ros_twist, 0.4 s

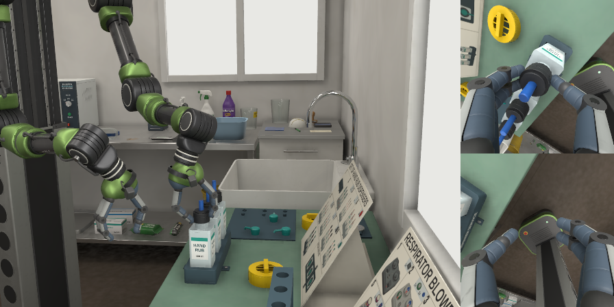R 453 -188 163, 0 -1 -100, -42 -91 1, 56, tips 0 -37 145, 12 36 146, -12 36 147. L 576 -27 174, 22 20 -96, -70 -65 -29, 36, tips 0 27 145, 12 -26 147, -12 -26 146. Base. Camera 1266 -1051 592, -49 85 -20, 87 50 -2

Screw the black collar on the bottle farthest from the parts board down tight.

right_twist: {linear: {x: 0.000, y: 0.000, z: 0.000}, angular: {x: 0.00, y: 0.00, z: 0.00}}
right_gripper: {position: 0.056}
right_thumb: {thumb_x: 0.000, thumb_y: 0.000, thumb_z: 0.000}
right_index: {index_x: 0.000, index_y: 0.000, index_z: 0.000}
right_middle: {middle_x: 0.000, middle_y: 0.000, middle_z: 0.000}
left_twist: {linear: {x: -0.002, y: 0.004, z: -0.002}, angular: {x: -0.01, y: 0.00, z: -1.97}}
left_gripper: {position: 0.021}
left_thumb: {thumb_x: 0.000, thumb_y: 0.000, thumb_z: 0.000}
left_index: {index_x: 0.000, index_y: 0.000, index_z: 0.000}
left_middle: {middle_x: 0.000, middle_y: 0.000, middle_z: 0.000}
cmd_vel: {linear: {x: 0.000, y: 0.000}, angular: {z: 0.000}}
